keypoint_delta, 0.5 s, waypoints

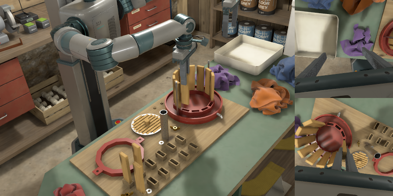R 98 753 1165, 0 100 0, -51 0 -86, 11. L 369 710 1563, 0 100 0, -51 0 -86, 128. Base. Camera 967, -5 58 81, 100 9 0

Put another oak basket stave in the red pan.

R500542499494500491505500510 L500500500 B500500500
